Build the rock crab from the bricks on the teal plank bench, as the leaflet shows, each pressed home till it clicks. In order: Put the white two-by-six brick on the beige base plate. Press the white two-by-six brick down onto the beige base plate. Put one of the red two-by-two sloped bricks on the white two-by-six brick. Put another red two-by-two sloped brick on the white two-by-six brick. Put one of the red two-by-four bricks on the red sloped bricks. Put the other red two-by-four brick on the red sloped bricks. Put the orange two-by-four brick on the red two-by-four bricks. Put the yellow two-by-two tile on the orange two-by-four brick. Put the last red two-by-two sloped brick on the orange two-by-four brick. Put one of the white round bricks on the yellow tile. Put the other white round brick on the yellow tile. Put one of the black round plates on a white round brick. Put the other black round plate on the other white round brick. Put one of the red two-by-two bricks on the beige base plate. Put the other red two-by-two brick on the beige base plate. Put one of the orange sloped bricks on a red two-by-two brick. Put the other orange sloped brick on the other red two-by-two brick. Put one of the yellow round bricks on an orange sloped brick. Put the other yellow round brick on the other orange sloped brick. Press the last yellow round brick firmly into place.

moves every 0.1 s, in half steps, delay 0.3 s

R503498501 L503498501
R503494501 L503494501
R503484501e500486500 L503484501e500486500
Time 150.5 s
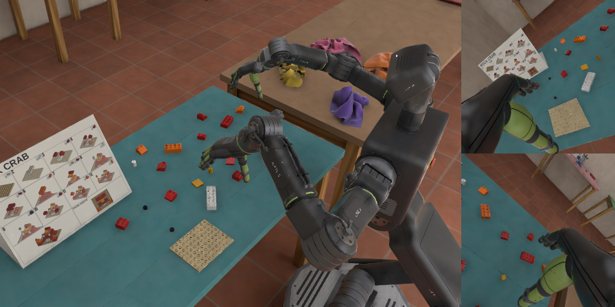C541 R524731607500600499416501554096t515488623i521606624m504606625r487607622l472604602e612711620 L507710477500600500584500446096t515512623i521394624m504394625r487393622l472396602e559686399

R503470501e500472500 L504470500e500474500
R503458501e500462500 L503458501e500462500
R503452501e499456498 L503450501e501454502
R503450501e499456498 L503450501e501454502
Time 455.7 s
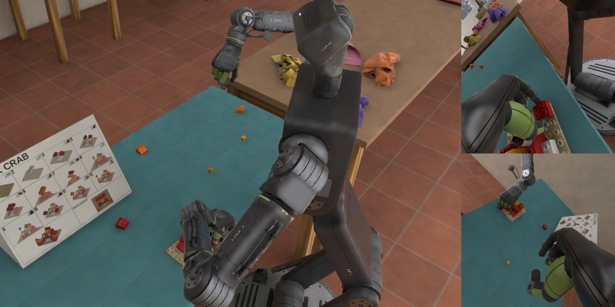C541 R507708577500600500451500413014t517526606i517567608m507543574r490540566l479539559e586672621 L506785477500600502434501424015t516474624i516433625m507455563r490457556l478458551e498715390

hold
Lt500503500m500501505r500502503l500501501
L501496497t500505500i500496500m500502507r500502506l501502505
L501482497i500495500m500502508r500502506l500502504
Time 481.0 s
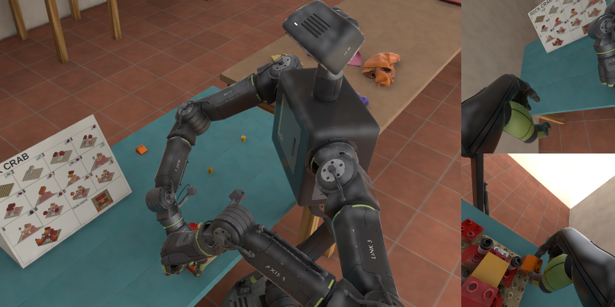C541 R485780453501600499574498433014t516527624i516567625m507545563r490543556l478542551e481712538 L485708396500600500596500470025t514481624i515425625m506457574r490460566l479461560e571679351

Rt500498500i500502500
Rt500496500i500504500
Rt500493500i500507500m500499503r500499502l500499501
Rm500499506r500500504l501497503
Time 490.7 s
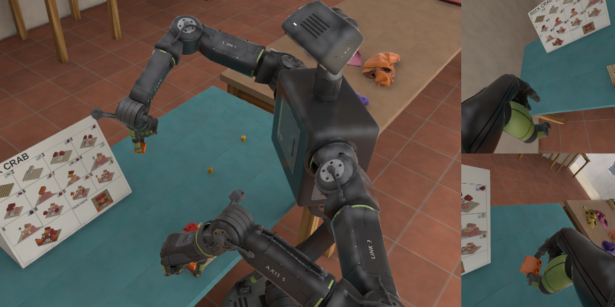C541 R441733523500600500493500600015t515525624i516566626m506545563r490542556l478541551e475654560 L484708396500600500596500470025t514481624i515425625m506457574r490460566l479461560e571679351

R502572504500426500500e507552544
R502578504500426500500e512570554
R502580504498428501500t503518496r500501499e514562549
R502578504498434501500e518558543 Le502494499
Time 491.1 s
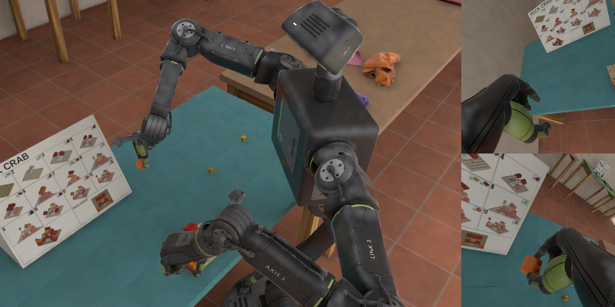C541 R440746523500600500446500584015t515525624i516566626m506545563r490542556l478541551e476659564 L484708396500600500595500470025t514481624i515425625m506457574r490460566l479461560e571678351

R499574503499446503500e515554528
R499562503499468503500e507536514
R499542503498486501500
R501520502
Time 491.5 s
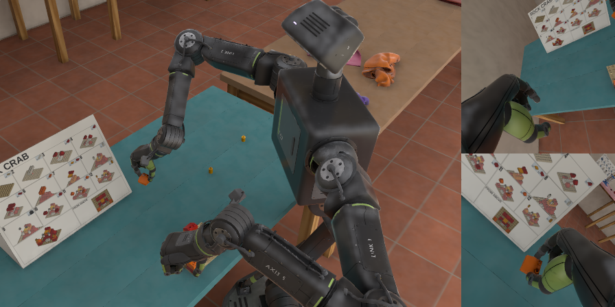C541 R441763523501600500410501543015t516525624i516566626m506545563r490543556l478541551e479672574 L484708396500600500596500470025t514481624i515425625m506457574r490460566l479461560e571678351

hold
hold
hold
hold
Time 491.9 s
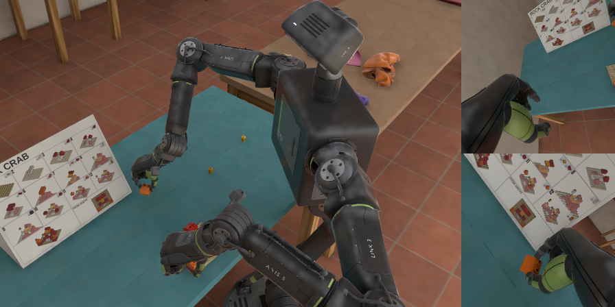C541 R441774523501600500404500528015t517525624i516566626m506545563r490543556l478541551e479678575 L484708396500600500596500470025t514481624i515425625m506457574r490460566l479461560e571678351

hold
R500500504
hold
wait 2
B497501497
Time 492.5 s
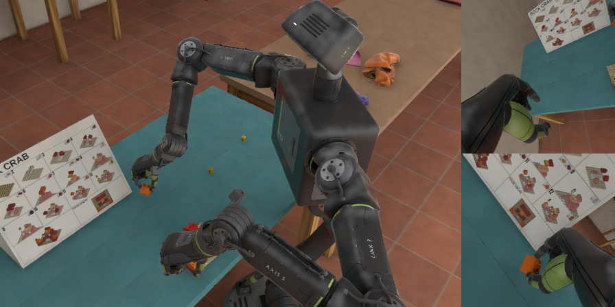C541 R440774523500600500404500529015t517525624i516566626m506545563r490543556l478541551e479678575 L484708396500600500596500470025t514481624i515425625m506457574r490460566l479461560e571678351

B489506487
B478512474
R509492500499500503500 B467518461
B458524451
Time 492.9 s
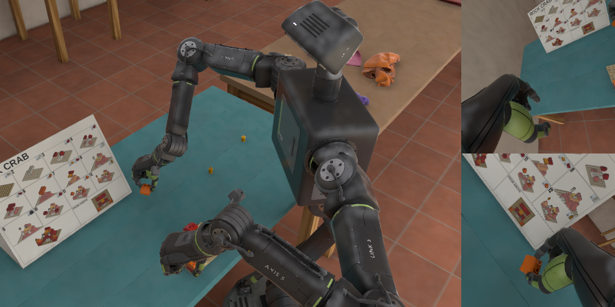C541 R441774524501600500404501530015t517525624i516566626m506545563r490543556l478541551e480678576 L484708397500600500595500470025t514481624i515425625m506457574r490460566l479461560e571678351

B451528443
R501498497t501517495 B447531438
B447532436
B448531437
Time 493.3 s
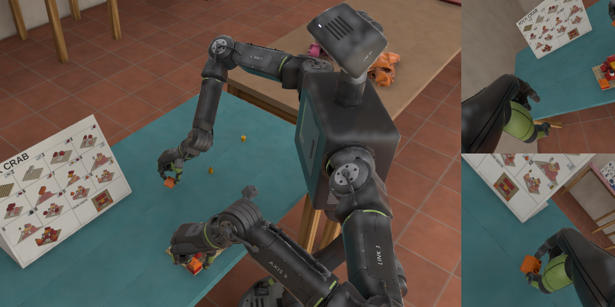C541 R469773536499600499410500544015t517525624i516566626m506545563r490543556l478541551e516678581 L492708404500600500590500456025t514481624i515425625m506457574r490460566l479461560e571677345

B451528441
B457525449
B466519459
B476513471
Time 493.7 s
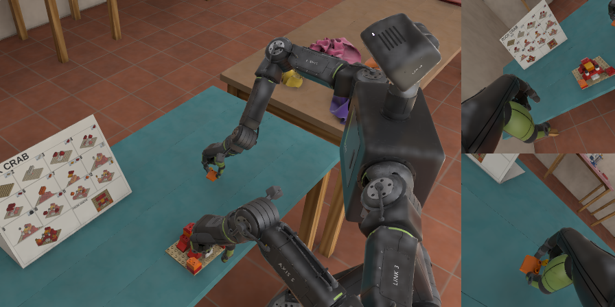C541 R500774543499600500419500558015t517525624i516566626m506545563r490543556l478541551e549678580 L501708409500600500581500441025t514481624i515425625m506457574r490460566l479461560e569678339

B487507485
hold
hold
hold
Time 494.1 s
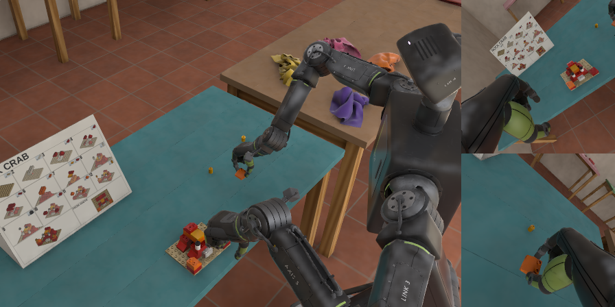C541 R523773545499600500426499567015t517525624i516566626m506545563r490543556l478541551e580678576 L509708411500600500574501432025t514481624i515425625m506457574r490460566l479461560e566679334

hold
hold
hold
hold
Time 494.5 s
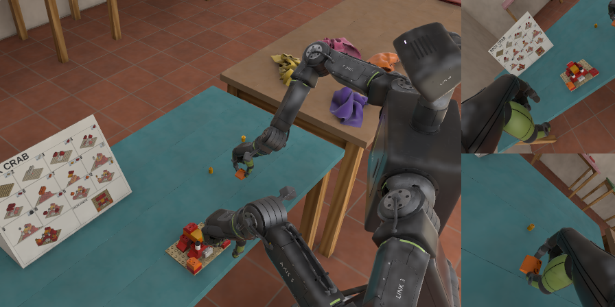C541 R521774546500600500426500567015t517525624i516566626m506545563r490543556l478541551e579678576 L507708412500600500574500432025t514481624i515425625m506457574r490460566l479461560e566678334

hold
Rt500517495
hold
R501496493
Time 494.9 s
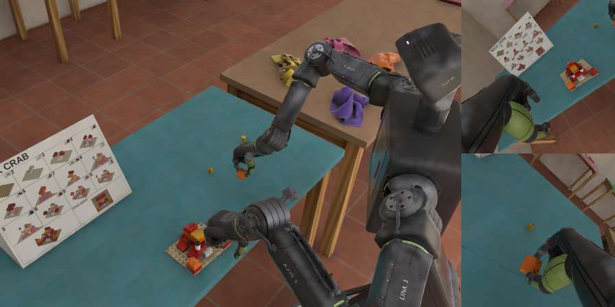C541 R522774545499600500426500567015t517525624i516566626m506545563r490543556l478541551e580678576 L508708412500600500574500432025t514481624i515425625m506457574r490460566l479461560e567678334

R500496478
R493494452
R486494429
R480494405502500499500
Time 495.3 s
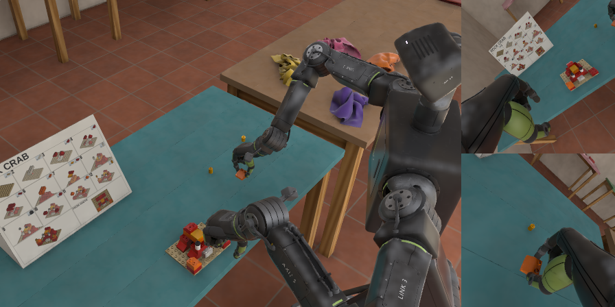C541 R521773543499600500426500567015t516525624i516566626m506545563r490543556l478541551e578679575 L508708412500600500574500432025t514481624i515425625m506457574r490460566l479461560e567678334

R478492388501500497500
R478490379501498497500
R477492377
R477492377
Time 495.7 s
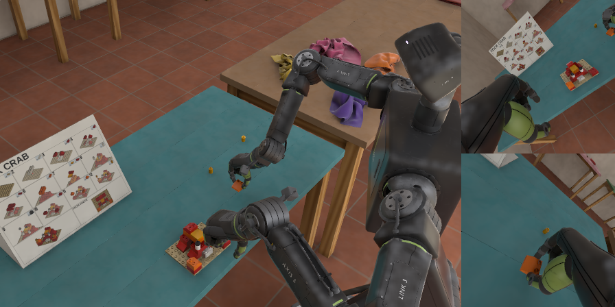C541 R517772523500600500426500567015t516525624i516566626m506545563r490543556l478541551e566682563 L507708412500600500574500432025t514481624i515425625m506457574r490460566l479461560e566678334

R476492380501500497500
R479496385
R481500397500498500500
R486510426
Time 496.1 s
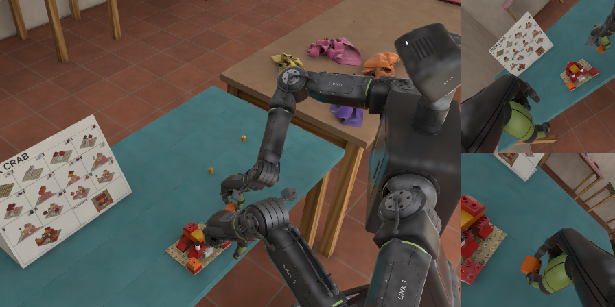C541 R511771496502600501425501567015t516525624i516566626m506545563r490543556l478541551e554686542 L507708412500600500574500432025t514481624i515425625m506457574r490460566l479461560e566678334

R493518461
R500518487
Re502512495
hold
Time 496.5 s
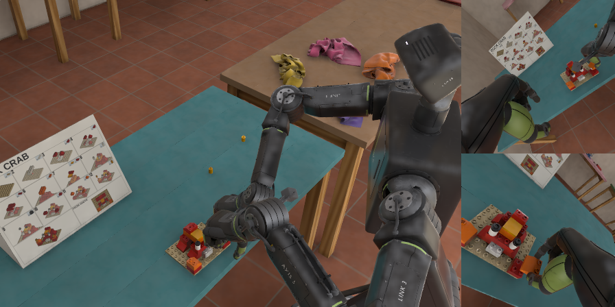C541 R508773479503600501425501566015t516525624i516566626m506545563r490543556l478541551e551690526 L507708411500600500574500432025t514481624i515425625m506457574r490460566l479461560e566678334

hold
hold
R498506501501502502500e503516492
R496512502502502504500e505526493
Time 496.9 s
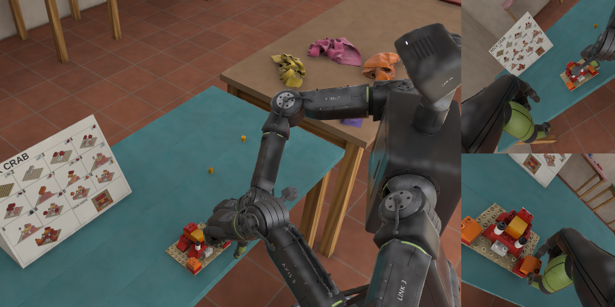C541 R508775478502600501425501566015t516525624i516566626m506545563r490543556l478541551e551692526 L507708412500600500574500432025t514481624i515425625m506457574r490460566l479461560e566678334

R499514503e506526495
R501512502e505520497
R501508502e504516495
R503508501t502517496
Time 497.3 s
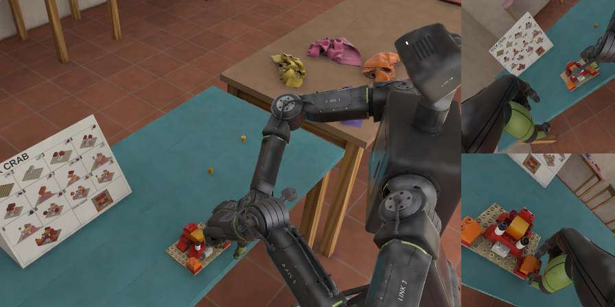C541 R507777478501600502425499567015t516525624i516566626m506545563r490543556l478541551e552694525 L507708412500600500574500432025t514481624i515425625m506457574r490460566l479461560e566678334

hold
hold
hold
R503502501t502519495i502480494
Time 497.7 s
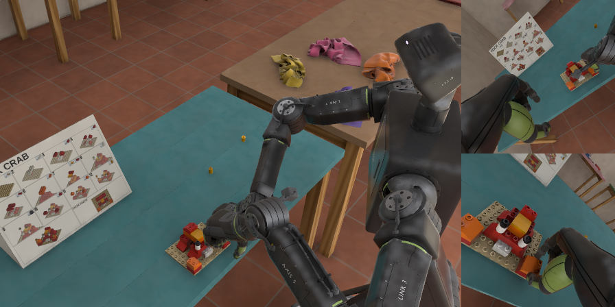C541 R507779478501600502425499567015t516525624i516566626m506545563r490543556l478541551e553698525 L508708412500600500574500432025t514481624i515425625m506457574r490460566l479461560e566678334

R503510501t503521494i503479493
R503514501t503522494
R505516502
R505514502
R504514500t503521494
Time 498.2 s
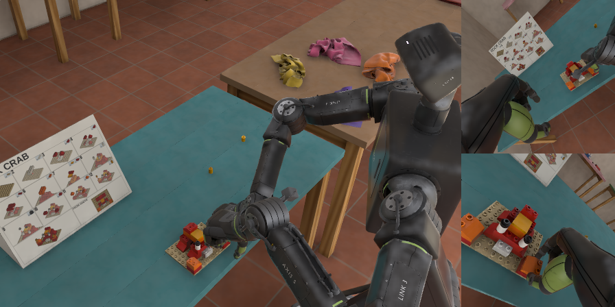C541 R507779478501600502425499567015t515525624i516566626m506545563r490543556l478541551e553698525 L508708412500600500574500432025t514481624i515425625m506457574r490460566l479461560e566678334

hold
hold
R501496502500500500500t503516496i502484495 L501496502
Rt501505499i500494499
R500498500t500499500i500501500
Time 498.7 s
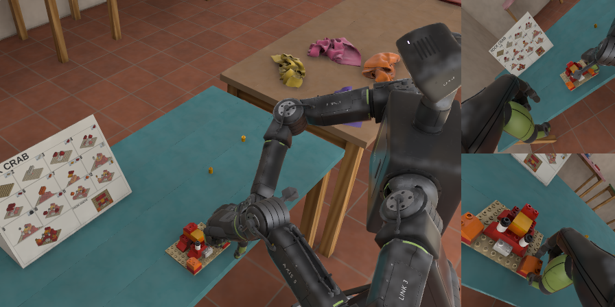C541 R507780478500600502425499567015t515525624i516565625m506545563r490543556l478541551e553699525 L508708412500600500574500432025t514481624i515425625m506457574r490460566l479461560e566678334

Rt499497500i500503500
R504496500t500496500i501505500
R504492500t500494500i500508500m500499505r500500503l500500503
R503486501t500497500i499507500m500498507r500499504l500499503
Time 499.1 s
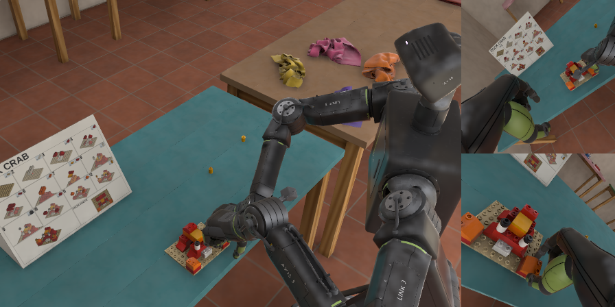C541 R506779478500600502425499567018t515523624i516567626m506545563r490543556l478541551e553698525 L507708412500600500574500432025t514481624i515425625m506457574r490460566l479461560e566678334

R501480502i499504500m500498508r500498507l501498506
R501476502i499500500m500500506r500499504l500499504
R501478502m500501504r500501504l500500503
R503488501r500500502l500500502
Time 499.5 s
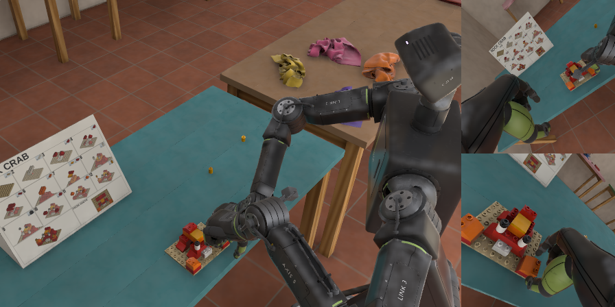C541 R507778478500600502425499567026t515518624i516575626m506543568r490542559l478541553e553697525 L507708412500600500574500432025t514481624i515425625m506457574r490460566l479461560e566678334

Rr500500502
Rm500500501
Rr500499501l501500501
Rr500499501
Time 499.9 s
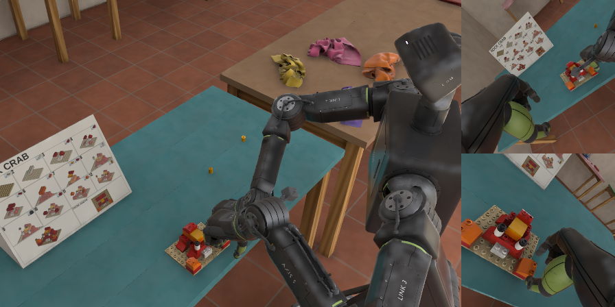C541 R506775478500600502425499567026t515518624i515575626m506543573r490541564l478540558e552695526 L507708412500600500574500432025t514481624i515425625m506457574r490460566l479461560e566678334

hold
R504498503r500500501l500499501
Rr500500501
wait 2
Ri500502500m500500501
Rt500493501i501509501m499501512
Rt500482502i504519501m498513534
Rt500474500i507526499m498544547
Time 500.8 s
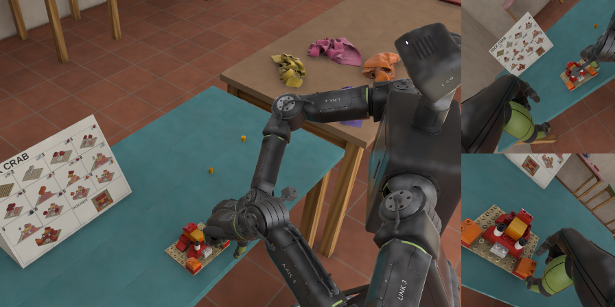C541 R507775478500600502425499567025t515518624i515575626m506543574r490540566l479539560e552695526 L507708412500600500574500432025t514481624i515425625m506457574r490460566l479461560e566678334

Rt500477497i504519498m499558537
Rt500486497i505512498m502543518
Rm502525502
Rm502510499
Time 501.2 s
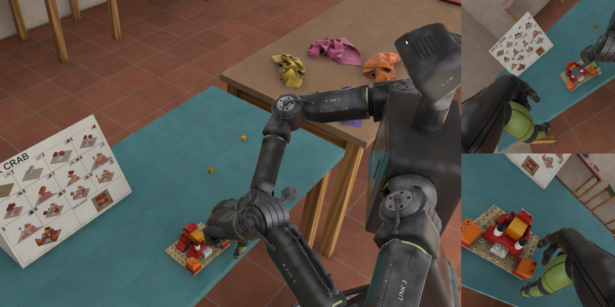C541 R507775478500600502425499567082t515494625i521601626m504580623r490540566l479539560e552695526 L507708412500600500574500432025t514481624i515425625m506457574r490460566l479461560e566678334

hold
R503492505t500511501i500488500m500489499
R503480510m500488500
R507476530t500515501i500489500m500488500
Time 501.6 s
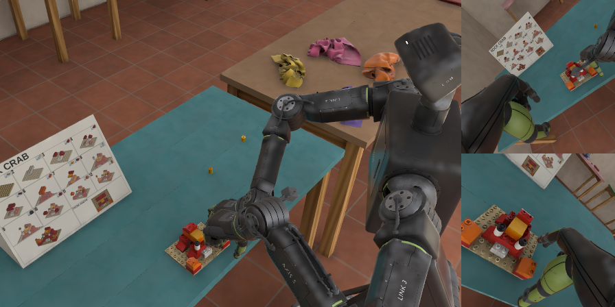C541 R507775478500600502425499567096t515488623i523604625m506605625r490540566l479539560e552695526 L507708412500600500574500432025t514481624i515425625m506457574r490460566l479461560e566678334

R511484560500498500500t500512500i500489500m500488500
R515492589t500513500i500487500m500488500
R516498609498496501500t500513500i500489500m500488500
R518502617t500512500i500489500m500488500
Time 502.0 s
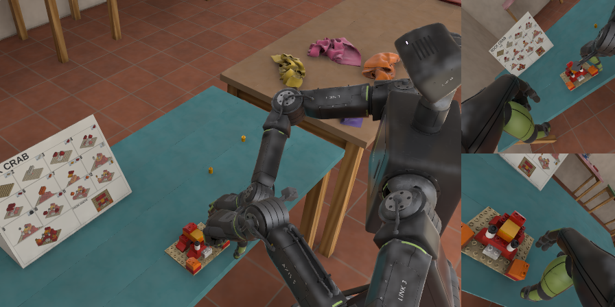C541 R507771483500600502425499567075t515502624i523591625m506592625r490540566l479539560e552693530 L507708411500600500574500432025t514481624i515425625m506457574r490460566l479461560e566678334

R519504619500496500500t500510500i500495500m500489500
R519504619500494500500t500508500i500495500m500495500
R519504619500494500500t500502500i500496500m500496500
R519506619500496500500t500499500i500499500m500499500
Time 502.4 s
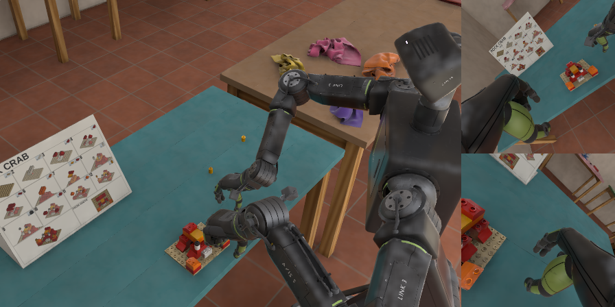C541 R510771507500600501424499565044t515517625i523576626m506576625r490540566l479539560e558689549 L507708412500600500574500432025t514481624i515425625m506457574r490460566l479461560e566678334

R520506620499496498500t500504499i500497499m500496499r500500499l500501499
R517504620498494501500t499500500i500499500m500499500r500499500l500501500
R517506620498494501500t500507499i500496499m500497499r500500499l500500499
R519506619500496500500t501513497i500493499m500495498r500500497l501500497
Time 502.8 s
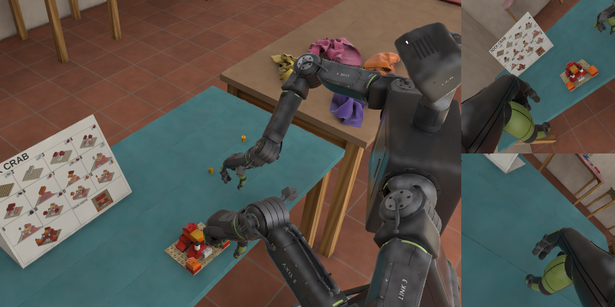C541 R515773536500600501421500561035t515521624i523572625m506571625r490540566l478539560e575683571 L507708412500600500574500432025t514481624i515425625m506457574r490460566l479461560e567678334

R518506621500496500500t500500501i501500500m500501500r500501500l501500500
R517504620500496500500t500495501i500502501r500500501
R519504619500496500500i500504501l500500502e562502529
R519506619498496501500t500497500m500501501e557506522
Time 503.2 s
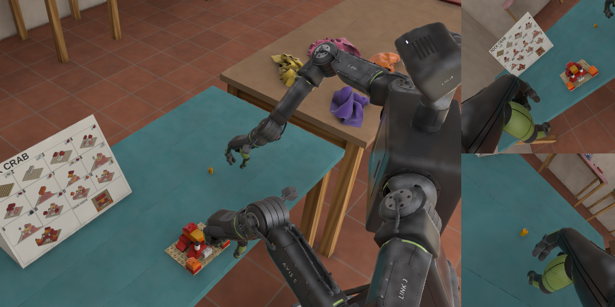C541 R518775562500600500418500558021t516531623i524567624m506567624r490540564l479539558e590681582 L508708412500600500574500432025t514481624i515425625m506457574r490460566l479461560e567678334

R519506619498496501500e547508516
R517504611501496502500
R515504598
R513502577500498500500e508504503
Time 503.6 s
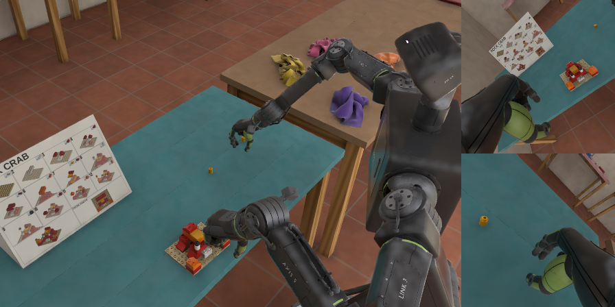C541 R521776585500600499417501555032t515523624i524570625m506571625r490540566l479539559e600681587 L507708412500600500574500432025t514481624i515425625m506457574r490460566l479461560e566678334

R508500554500498500500e507508501
R507498530e500502500
R504496512e496502500
hold
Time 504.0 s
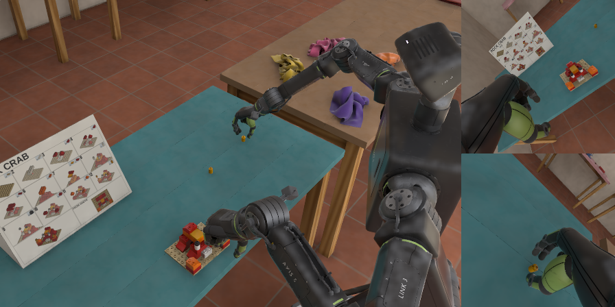C541 R524778606500600499415501553032t515523624i524571625m506570625r490540566l479539559e605682588 L507708412500600500574500432025t514481624i515425625m506457574r490460566l479461560e566678334

hold
hold
hold
hold
R501498497
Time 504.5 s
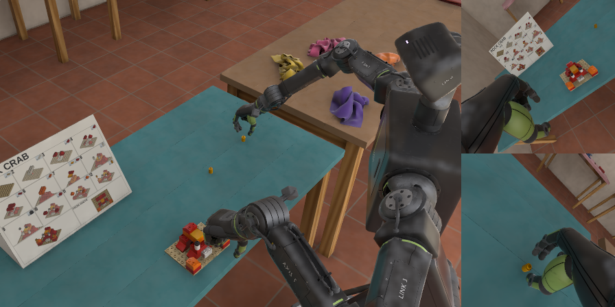C541 R525778608500600500416500553032t515523624i524571625m506570625r490540566l479539559e605682588 L508708412500600500574500432025t514481624i515425625m506457574r490460566l479461560e566678334

hold
R501498497
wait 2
R502508499
R501518502
R502526504
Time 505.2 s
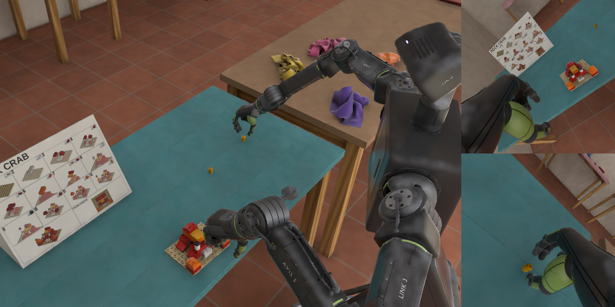C541 R524778607500600500415500553032t515523624i524571625m506570625r490540566l479539559e605682588 L508708412500600500574500432025t514481624i515425625m506457574r490460566l479461560e566678334

R501530502
R503526501
R502518499
hold
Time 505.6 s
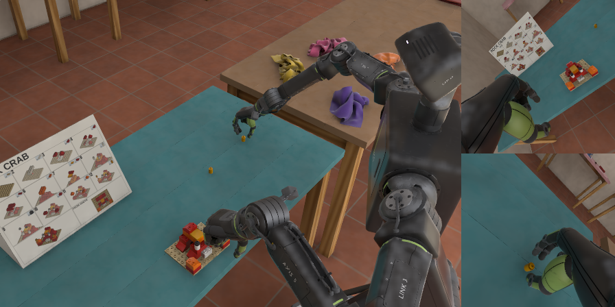C541 R524782608500600499415500553032t515523624i524571625m506570625r490540566l479539559e604684587 L508708412500600500574500432025t514481624i515425625m506457574r490460566l479461560e566678334

hold
hold
R502498499
Rt500505500i500495500m500495500
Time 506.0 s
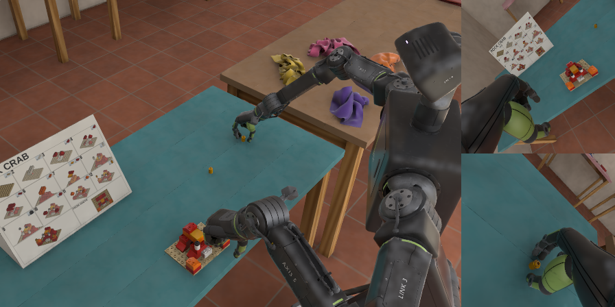C541 R524786608500600499415500553032t515523624i524571625m506570625r490540566l479539559e602687586 L507708412500600500574500432025t514481624i515425625m506457574r490460566l479461560e566678334

R503498501502500499500
Rt500505500i500495500m500495500
Rt500504500i500495500m500495500
Rt500504500i500495500m500495500
Rt500504500i500495500m500495500
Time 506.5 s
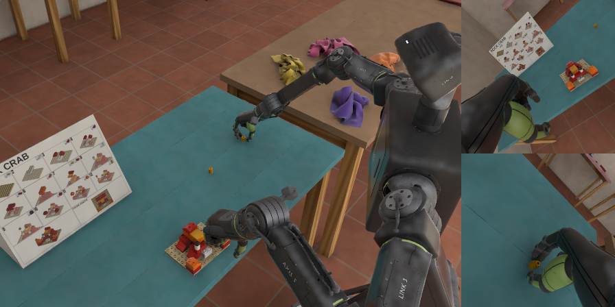C541 R525786608500600500416500553024t515527624i524566625m506566625r490540566l479539559e602687586 L507708412500600500574500432025t514481624i515425625m506457574r490460566l479461560e566678334

Rt500504500i500494500m500494500
Rt500504500i500494500m500495500
Rt500504500i500494500m500494500
Rt500503499i500498499m500498499
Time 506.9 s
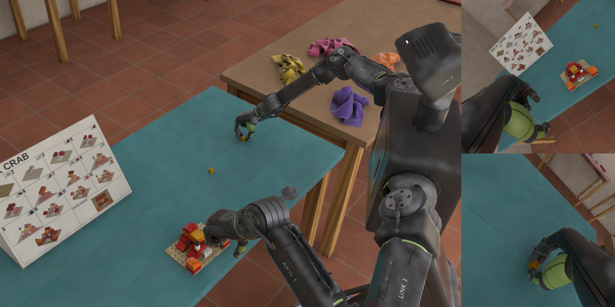C541 R525786608500600500415500553012t515532624i524560626m506559626r490540566l479539559e602687586 L508708412500600500574500432025t514481624i515425625m506457574r490460566l479461560e566678334

Rt500509497i499496498m500496497r500500499l500500499
Rt501516494i498494497m500494496r500500497l500500497
Rt502518494i498492497m499492496l501500497
R502494499r500500497
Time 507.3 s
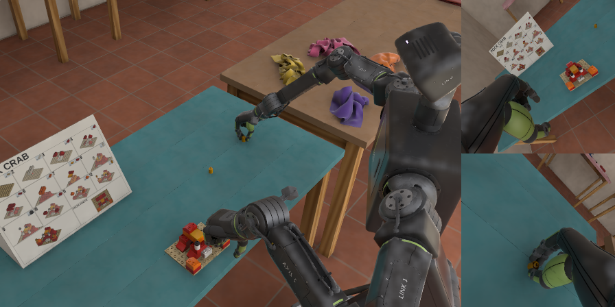C541 R525786608500600500415500553009t515532625i524557626m506557626r490540566l479539559e602687586 L508708412500600500574500432025t514481624i515425625m506457574r490460566l479461560e566678334

R502480499i498491497r500500497l501501498
R501464493l500500498
R499452467501490502500r500500497l500500498
R494450436500480500500t501516495r500500497l500500498
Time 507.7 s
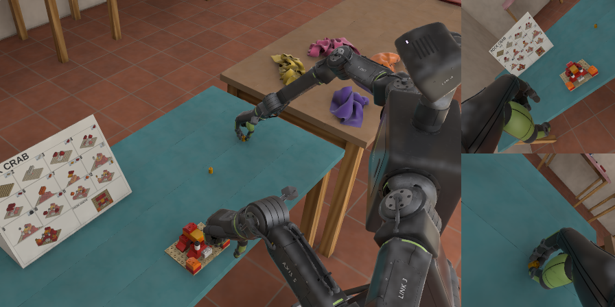C541 R525785608501600500416500554007t516535624i524557625m505557625r490540562l479540556e603686587 L507708412500600500574500432025t514481624i515425625m506457574r490460566l479461560e566678334

R489458404500468500500
R487470383502456499500r500501498l500501498e496480500
R487480374502448499500
R487486371499444498500e477494494
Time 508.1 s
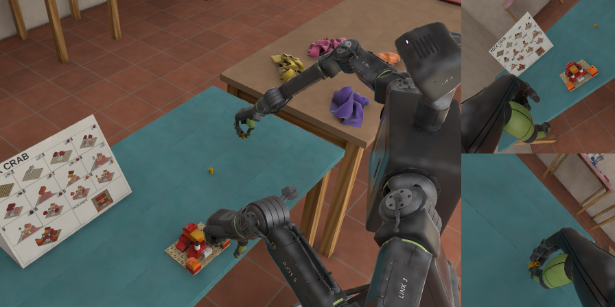C541 R523776599500600501410500545007t515535624i523557626m505557625r490540559l479540554e606682588 L508708412500600500574500432025t514481624i515425625m506457574r490460566l479461560e566678334

R488488373499442498500r499501499l500501499e470496491
R487486374500442500500
R488486373500444500500
R487488371499446498500r500501499
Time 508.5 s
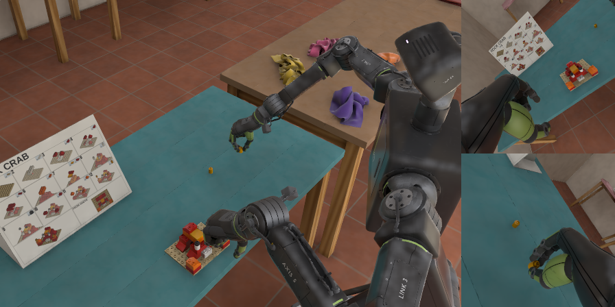C541 R520772572501600502400501506007t515535624i523557626m505557625r490541558l478541552e604679588 L507708412500600500574500432025t514481624i515425625m506457574r490460566l479461560e566678334

R487488374499452498500
R487486374500460500500
R488486373500478500500e440508461
R488488373500492500500e443522460
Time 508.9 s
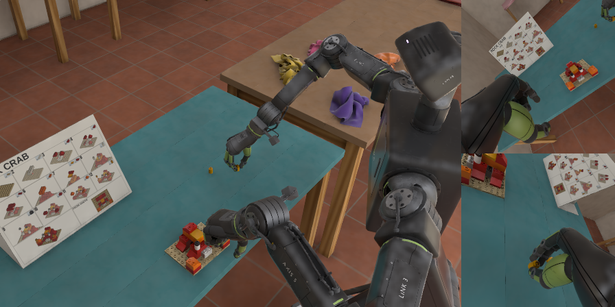C541 R517770544500600502406501465007t515535624i523557626m505557625r490542557l478542551e593676584 L508708412500600500574500432025t514481624i515425625m506457574r490460566l479461560e566678334

R489488375
R488486376
R488488376
R487492379
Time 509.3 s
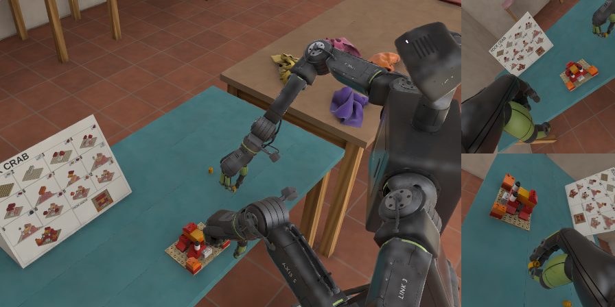C541 R513767512500600503413502451007t515535624i523557626m505557625r490542556l478542551e577679573 L507708412500600500574500432025t514481624i515425625m506457574r490460566l479461560e567678334

R487500387
R492510405
R496522444
R501530479
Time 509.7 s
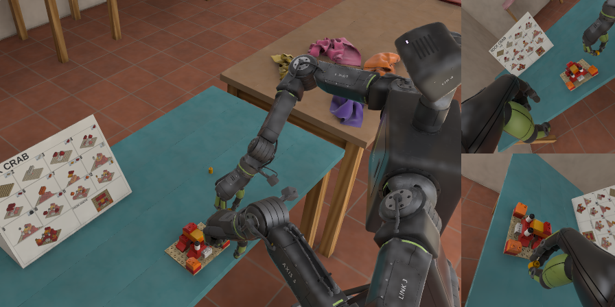C541 R510766488500600503413502451007t515535624i523557626m505557625r490542556l478542551e567683563 L507708412500600500574500432025t514481624i515425625m506457574r490460566l479461560e567678334

R502520499
R502506504
hold
hold
